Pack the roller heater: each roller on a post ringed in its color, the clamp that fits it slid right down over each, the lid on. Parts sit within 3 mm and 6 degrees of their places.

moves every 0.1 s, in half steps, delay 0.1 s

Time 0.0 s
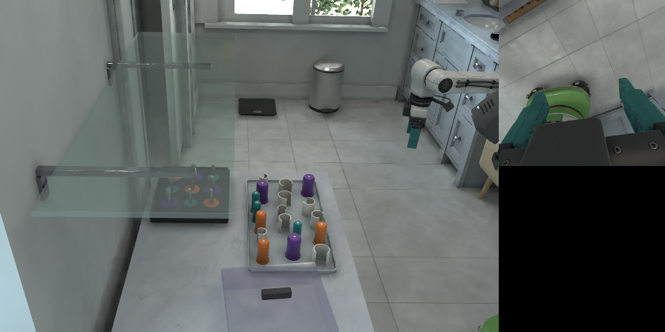C532 R639693608501600500524500597094e725643606

hold
B502500501
B505500503
B510501505
B516502507
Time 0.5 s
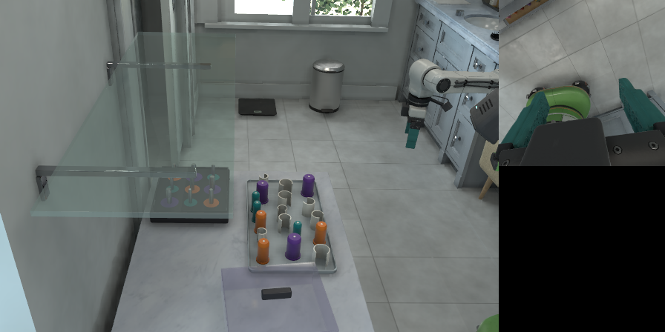C532 R636693608500600500523500597094e722643606

B522502510
B526503512
B530503514
B534503516
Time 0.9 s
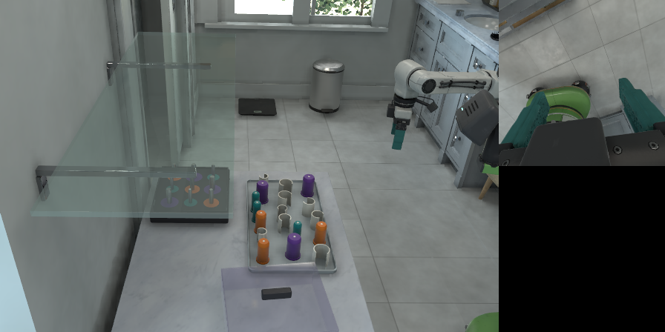C532 R621693604500600500519500598094e707643605

B538504517
B541505519
B543505520
B545504521
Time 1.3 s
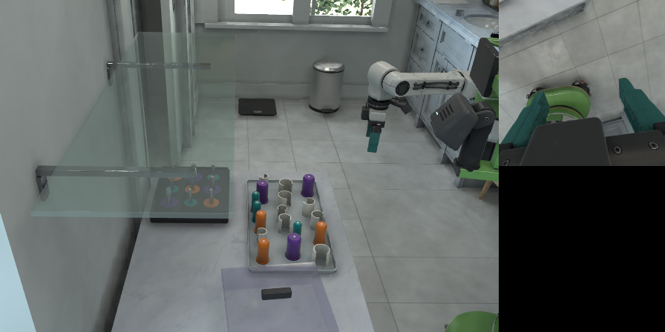C532 R598693598500600500514500599094e683643604

B546505521
B545505521
B545505521
B544505520
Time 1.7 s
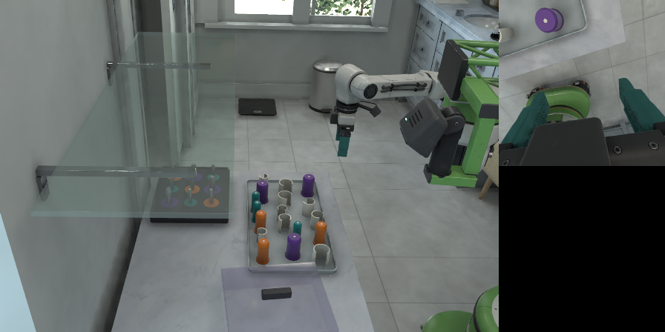C532 R572693590500600500507500600094e657643601

B542504520
B539504519
B537504517
B533503515
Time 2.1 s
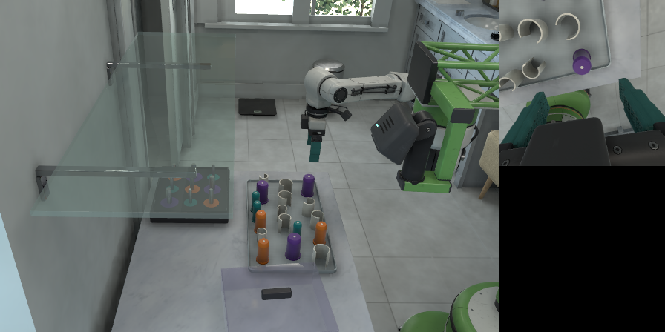C532 R549693581501600500501500600094e633643597

B529503513
B524503511
B519502509
B514501506
